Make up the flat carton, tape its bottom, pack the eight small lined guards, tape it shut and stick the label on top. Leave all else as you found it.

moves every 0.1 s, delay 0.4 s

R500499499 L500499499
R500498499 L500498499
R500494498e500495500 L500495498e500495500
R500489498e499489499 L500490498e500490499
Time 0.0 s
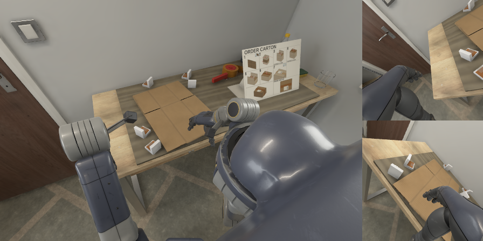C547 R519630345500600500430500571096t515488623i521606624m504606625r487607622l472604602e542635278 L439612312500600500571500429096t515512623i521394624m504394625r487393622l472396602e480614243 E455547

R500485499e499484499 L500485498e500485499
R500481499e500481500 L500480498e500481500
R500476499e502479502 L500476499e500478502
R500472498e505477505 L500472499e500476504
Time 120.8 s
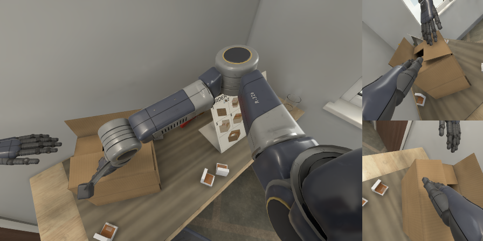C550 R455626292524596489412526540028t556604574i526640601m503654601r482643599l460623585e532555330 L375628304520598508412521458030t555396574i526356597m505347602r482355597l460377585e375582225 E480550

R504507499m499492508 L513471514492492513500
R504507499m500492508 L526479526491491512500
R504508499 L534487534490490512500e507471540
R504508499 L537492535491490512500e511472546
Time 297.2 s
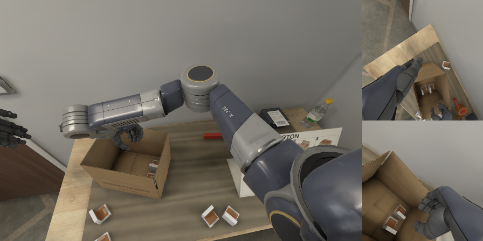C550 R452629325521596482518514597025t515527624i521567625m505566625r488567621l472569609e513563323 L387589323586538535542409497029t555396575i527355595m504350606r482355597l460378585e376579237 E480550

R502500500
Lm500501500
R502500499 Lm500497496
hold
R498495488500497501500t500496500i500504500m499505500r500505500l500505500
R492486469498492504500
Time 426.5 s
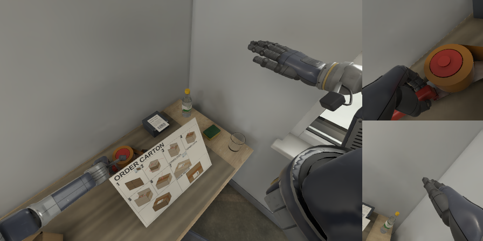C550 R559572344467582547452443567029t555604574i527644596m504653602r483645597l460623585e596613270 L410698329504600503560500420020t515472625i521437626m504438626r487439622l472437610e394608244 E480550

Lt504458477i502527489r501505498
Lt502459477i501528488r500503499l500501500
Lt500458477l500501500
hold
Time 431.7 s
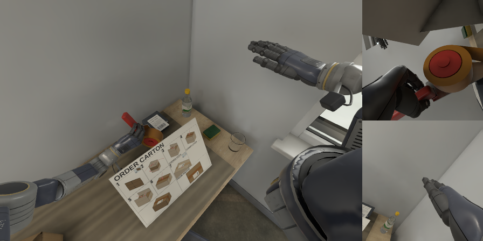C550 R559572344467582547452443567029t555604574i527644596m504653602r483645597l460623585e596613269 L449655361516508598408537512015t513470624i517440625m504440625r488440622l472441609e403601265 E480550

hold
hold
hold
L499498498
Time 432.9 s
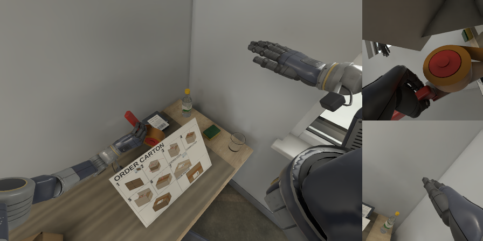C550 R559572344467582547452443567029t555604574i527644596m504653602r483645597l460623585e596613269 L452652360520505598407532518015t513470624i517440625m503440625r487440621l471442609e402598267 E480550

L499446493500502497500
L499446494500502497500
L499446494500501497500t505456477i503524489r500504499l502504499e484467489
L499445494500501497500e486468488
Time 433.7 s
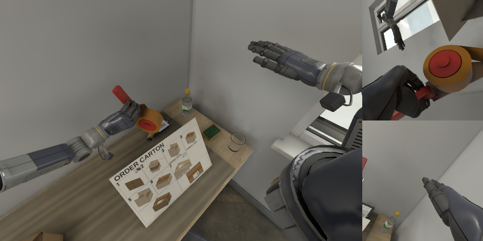C550 R559572344467582547452443567029t555604574i527644596m504653602r483645597l460623585e596613269 L452613358523505597409536519015t513470624i518440625m503440625r487440622l471442609e384572260 E480550

L514460483500502497500i494513495m501510496l499505499
L519464480500501497500
L524468478500501497500t505455476i497518492l500505499
L528472475500501497500
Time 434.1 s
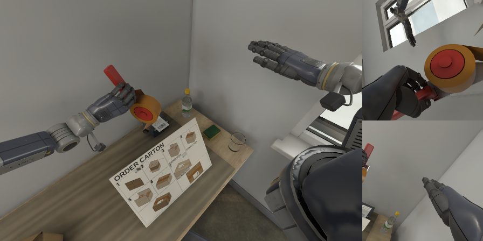C550 R559572344467582547452443567029t555604574i527644596m504653602r483645597l460623585e596613269 L453591354524505597410539520015t514471624i527441625m504440625r487440622l473441609e380558254 E480550

L531475472500501497500i498520491l501504499
L534478469499502497500
L537481468499502496500
L538482468500501496500i497519492l501504499e503533507
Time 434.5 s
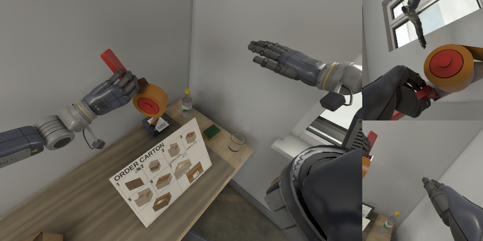C550 R559572344467582547452443567029t555604574i527644596m504653602r483645597l460623585e596613269 L461576347526505596412542522016t514471624i522440625m504440625r487440622l472442609e378552249 E480550

L538482467500501497500e507513515
Re500500501 L539482466500502497500e511482524
L538484468l501505498
L524489480
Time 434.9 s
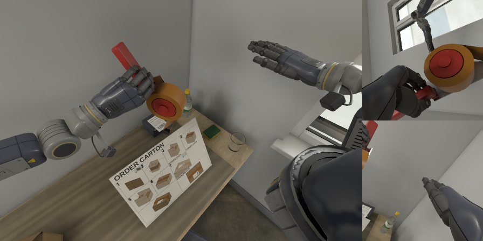C550 R559572344467582547452443567029t555604574i527644596m504653602r483645597l460623585e596613269 L476567335528505596414546523016t515471624i524440625m504440625r487440622l472442609e376559248 E480550

L508496492500500499500
hold
hold
hold
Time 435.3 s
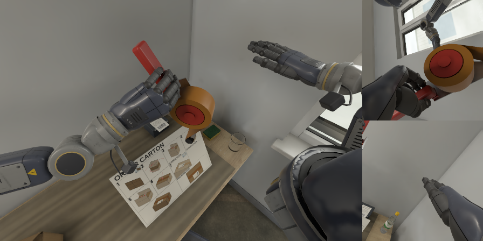C550 R559572344467582547452443567029t555604574i527644596m504653602r483645597l460623585e596613269 L493559321530504595416549524016t515471624i523440625m504440625r487440622l473442609e381555257 E480550

hold
Le498511499
Le498532497
Le497545495
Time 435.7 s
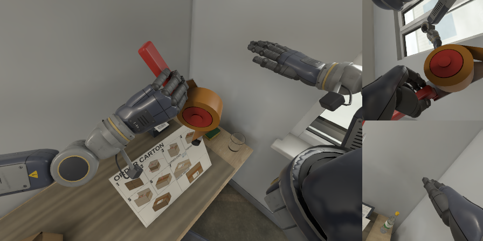C550 R559572344467582547452443567029t555604574i527644596m504653602r483645597l460623585e596613269 L495559319530504595416549524016t515471624i523440625m504440625r487440621l473442609e382553259 E480550

Le500548494
Le503545494
Le505539494
Lt505455476i497520491l502505498e507534495
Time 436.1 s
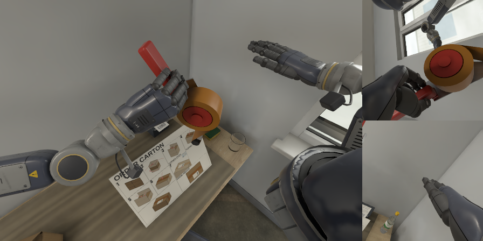C550 R559572344467582547452443567029t555604574i527644596m504653602r483645597l460623585e596613269 L495559319530504595416549524016t515471624i523440625m504440625r487440621l473442609e382559258 E480550

L500498498e508531495
Le508528496
Li499521491l502503499e508525496
Le509523496
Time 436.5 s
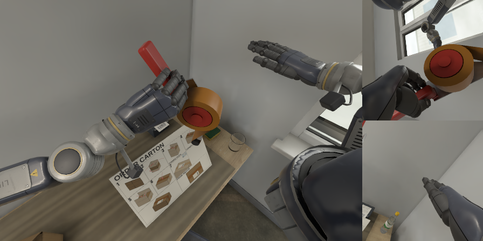C550 R559572344467582547452443567029t555604574i527644596m504653602r483645597l460623585e596613269 L495559319530504595416549524016t515471624i523440625m504440625r487440621l473442609e383577256 E480550

L499499498500500499500e509521496
Lt505455476i496519492l501503499e510521496
Le511520496
Le511520496
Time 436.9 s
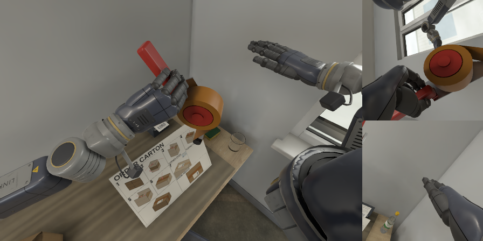C550 R559572344467582547452443567029t555604574i527644596m504653602r483645597l460623585e596613270 L495558319530505595416549524016t515471624i522440625m504440625r487441621l473443608e386589254 E480550

Le512520496
L500498498e514520496
Le516521496
Le518522495
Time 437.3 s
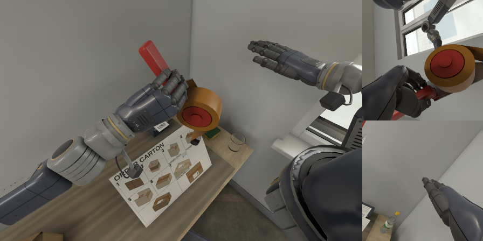C550 R559572344467582547452443567029t555604574i527644596m504653602r483645597l460623585e596613270 L495559319530505595416549524016t515471624i524440625m504440625r487440621l474441609e390597253 E480550

Le520524494
Lt506455476i496520491m500510496l500503499e522523494
Le516516496
hold
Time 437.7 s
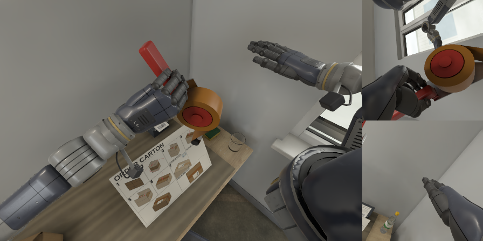C550 R559572344467582547452443567029t555604574i527644596m504653602r483645597l460623585e596613269 L495559320530505595416549524016t515471624i524440625m504440625r487440621l474441609e396606251 E480550

hold
hold
B499504505
B497513516
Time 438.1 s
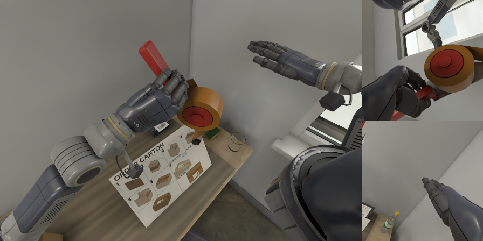C550 R559572344467582547452443567029t555604574i527644596m504653602r483645597l460623585e596613270 L495559319530505595416549524016t515471624i523440625m504440625r487440621l474441609e404615249 E480550

B493525529
B490535541
B487544551
L493498494 B485551560
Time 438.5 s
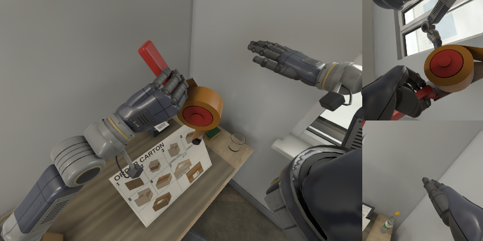C551 R559572344467582546452443567029t555604574i527644596m504653602r483645597l460623585e595613269 L495559319530505595416549524016t515470624i523440625m504440625r487440621l473442608e403615248 E480550

B483557567
B481560572
B480562574
B480561573
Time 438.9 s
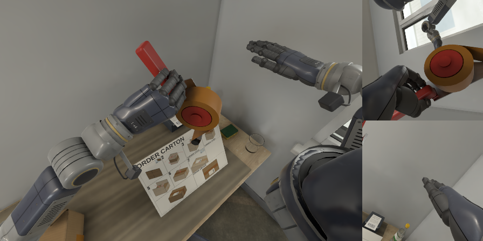C551 R558572343467582546452443567029t555604574i527644596m504653602r483645597l460623585e594613269 L494558319530505595416549524016t515470624i523440625m504440625r487440621l474442608e402615247 E480550

B481559570
B483555566
Lt507455476i497521491l500503499 B486549558
B488541549
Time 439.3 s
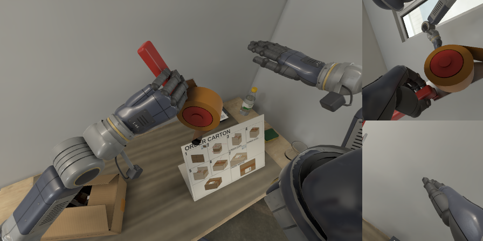C551 R559572343467582546452443567029t555604574i527644596m504653602r483645597l460623585e596613269 L495559319530505595416549524016t515470624i523440625m504440625r487440621l473442608e404615248 E480550

B491531538
B494521525
B497510512
hold
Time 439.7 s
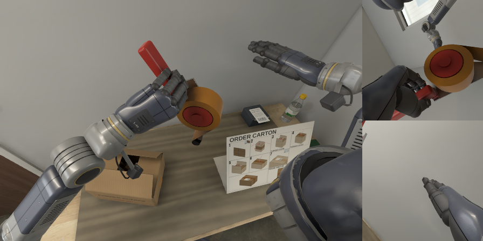C550 R560572344468582547452443567029t555604574i527644596m504653602r483645597l460623585e597613270 L496558319530504595417549524016t515470624i521440625m504440625r487440621l473442608e406615249 E480550

R504501501500500501500
hold
hold
hold
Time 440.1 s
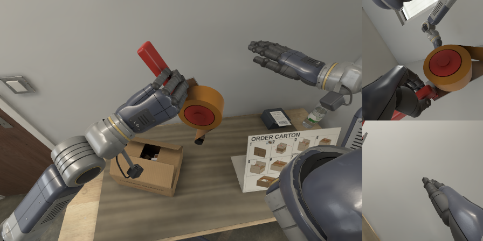C550 R560572344468582547452443567029t555604574i527644596m504653602r483645597l460623585e597613270 L496559320530504595417549524015t515470624i518439625m504440625r487441621l473442608e406615250 E480550

hold
hold
hold
hold
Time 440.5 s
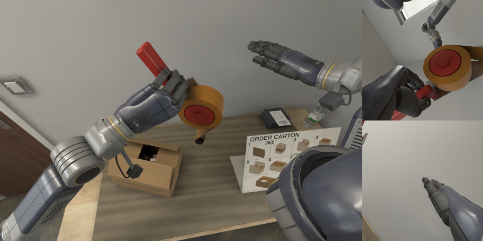C551 R559572344467582546453443567029t555604574i527644596m504653602r483645597l460623585e595613269 L495559319530505595416549524015t516470624i518439625m504440625r487441621l473442608e403615248 E480550

Lt505456476l500503499
R499501498 L499500498
R498505497e500506500 L498504497e499505501
R499510497e501511501 L498510497e500512501
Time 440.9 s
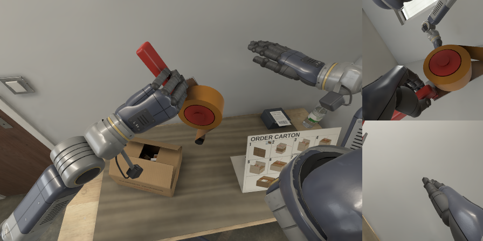C550 R559572344467582547453443567029t555604574i527644596m504653602r483645597l460623585e596613270 L495559319530504595416549524015t516470624i518439625m504440625r487441621l473442608e404615249 E480550

R499515498e501516502 L499516498e501518501
R500520499e500520501 L500520499e501520500
R500524499e497524499 L500524499e500523497
R499525498e496524498 L499524498e500523496
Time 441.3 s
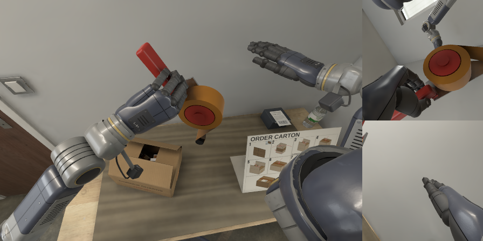C550 R559573344467582547453443567029t555604574i527644596m504653602r483645597l460623585e595614269 L495559319530505595416549524015t516470624i518439625m503440625r487441621l472443608e403615248 E480550

R499522498e498522499 L499521497e500521498
R499519498e500520501 L499519497e500520500
R499519498e500520501 L499519498e501521501
R499520498e500521501 L499520499t504456476i502523490e501521501
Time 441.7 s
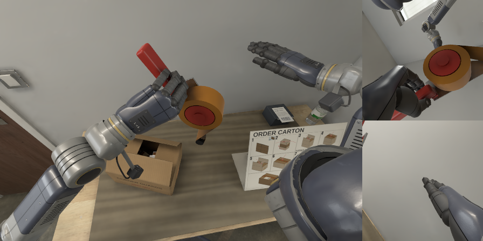C550 R559573344467582547453443567029t555604574i527644596m504653602r483645597l460623585e595615269 L495559319530505595416549524015t516470624i518439625m503440625r487441621l472443608e403616248 E480550

R499520498e500521500 L499520499e501521500
R499519498e501519501 L499518498i497521491e501521501
R499519498e501520501 L499518498i491515494m501509497e501521501
R500519498e500520501 L500519497e501521501
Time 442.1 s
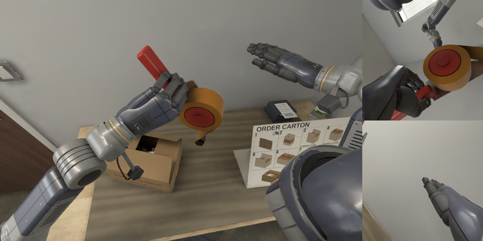C550 R559574344467582547453443567029t555604574i527644596m504653602r483645597l460623585e594615269 L495560319530504595416549524015t516470624i518439625m503440625r487441621l472443608e403615247 E480550

R500520498e500520500 L500520498i499520492m501509496e501521500
R499520498e500520500 L499519498e501521500
R499520499e500521500 L499520498e500521500
R499520499e500521501 L499520498e500521500
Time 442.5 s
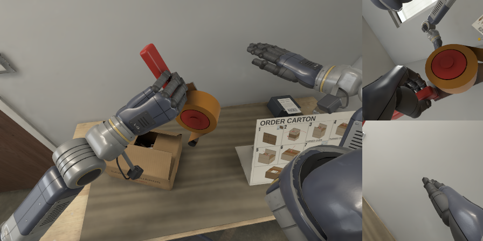C550 R559574344467582547453443567029t555604574i527644596m504653602r483645597l460623585e594616269 L495560319530504595416549524016t515472624i523442625m504441625r487440621l473441608e403616247 E480550

R499520498e500521501 L499520498e501521500
R500519498e500520501 L499518498e501521501
R500519498e501520501 L499518498e501521501
R499516498e503518502 L499516498e501520503
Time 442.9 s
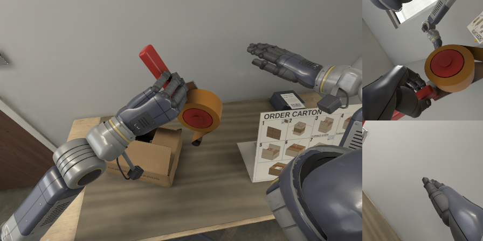C550 R559574344467582547453443567029t555604574i527644596m504653602r483645597l460623585e594615269 L495560319530505595416549524016t516471624i522440626m504440626r487440621l472442608e403615247 E480550

R499512498e505513503 L499512499e502517505
R499506499e503508502 L500506498e502510503
Le501504500
Li498521490m500510495l501504499
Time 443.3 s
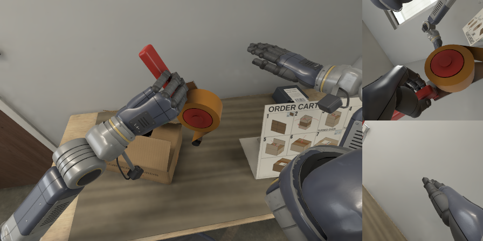C550 R559574344467582547453443567029t555604574i527644596m504653602r483645597l460623585e594614269 L495560319530505595416549524016t516471624i522440626m504440626r487440621l473442608e403615248 E480550

hold
hold
hold
R488495500500492498500 L492499483500497499500
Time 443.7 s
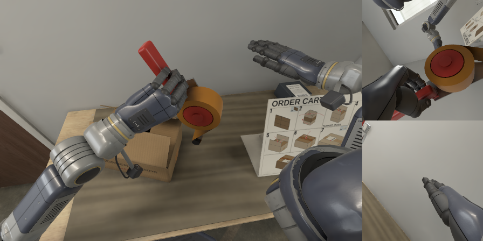C550 R559572344467582547453443567029t555604574i527644596m504653602r483645597l460623585e596613270 L495558319530505595416549524016t516471624i522440626m504440626r487440621l473442608e404615249 E480550

R475490502500485497500 L487499469500494499500
R470488502500482496500 L490498475
R470488502500482496500
R470489504499482496500
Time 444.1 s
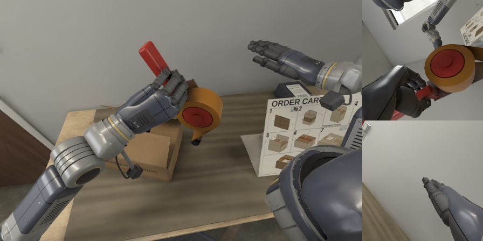C550 R559572344467582547453443567029t555604574i527644596m504653602r483645597l460623585e596613270 L495559319530504595416549524016t516471624i523440625m504440625r487440621l473442608e404615249 E480550

R470489505499482496500
R471489503500482496500 L499499499
R471488502500482496500e498477528
R470488502500482496500e495476529 Lt503455476r501506498l502504499
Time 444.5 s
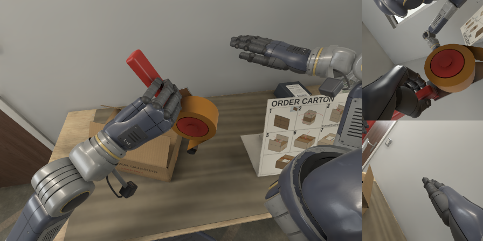C550 R547567346461584537434446553029t555604574i527644596m504653602r483645597l460623585e599605281 L492558311525504597415549520016t516471624i523440625m504440625r487440621l473442608e407621241 E480550

R470488503500482496500e491477530
R470489503500482496500
R470489503500483497500
R471490503499483497500
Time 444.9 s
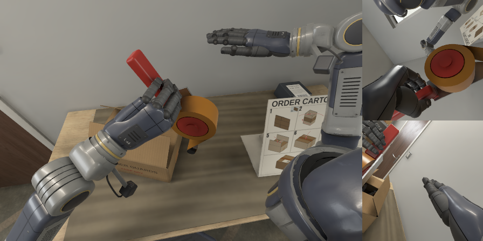C550 R535563347458587525419452533029t555604574i527644596m504653602r483645597l460623585e599595293 L492559311525504597415549520016t516471624i523440625m504440625r487440621l473442608e407621241 E480550

R472491502499482496500
R473494502500482496500
R474496502500482496500
R475497501500482496500
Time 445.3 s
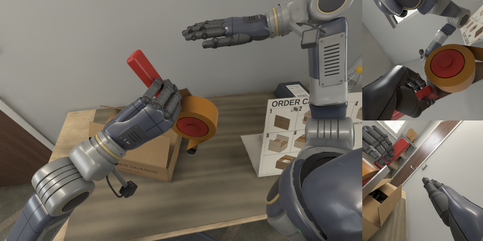C550 R522558348458590513410457510029t555604574i527644596m504653602r483645597l460623585e593585306 L492559311525504597415549520016t516471624i523440625m504440625r487440621l473442608e407621240 E480550

R475498501500483496500e474479519
R474501501500483496500
R472505501500484496500
R467513501500487497500
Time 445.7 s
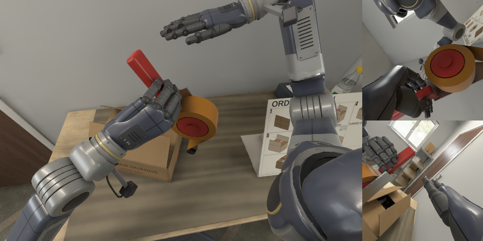C550 R510556350462592500409462485029t555604574i527644596m504653602r483645597l460623585e583576318 L492559311525504597415549520016t516471624i523440625m504440625r487440622l473442608e407621240 E480550

R463521501500489498500
R464531500500490498500
R468539499500490498500e476510504 L500499498
R471543497500490498500
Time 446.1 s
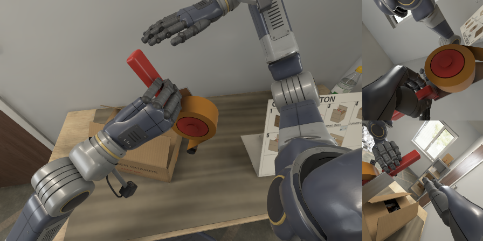C550 R501556350468594492413467464029t555604574i527644596m504653602r483645597l460623585e571568325 L492558311525504597415549520016t516471624i523440625m504440625r487440622l473442608e407621241 E480550

R472544495500491498500
R472543491500493498500
R472542488500495499500
R471540483500497500500e487520496
